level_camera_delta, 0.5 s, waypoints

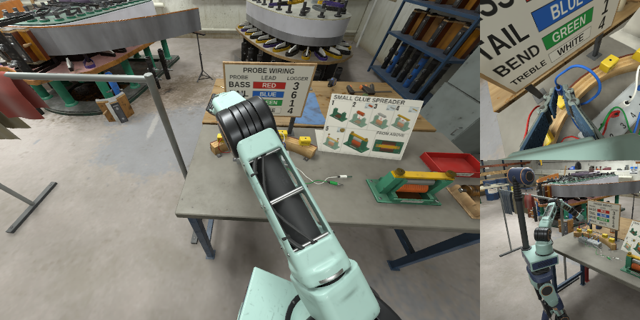R 18 540 751, 35 69 64, 87 0 -49, 15. Base. Camera 711, 0 74 67, 100 0 0

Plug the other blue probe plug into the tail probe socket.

R500514500500500500485 B500500500
